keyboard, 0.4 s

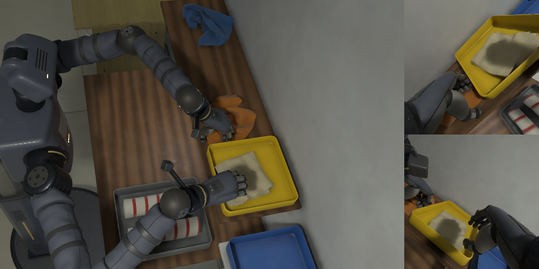R 205 1077 526, 39 87 30, 79 -48 38, 35, tips 15 22 124, 21 72 125, 4 72 125, -13 73 122, -27 74 109. L 182 1168 730, -3 100 0, -100 -3 -7, 50, tips 15 -14 124, 21 -80 125, 4 -79 125, -13 -81 122, -27 -83 109. Base. Camera 2424, 10 84 54, 99 -12 0

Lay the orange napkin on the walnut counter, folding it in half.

L> f4 w1
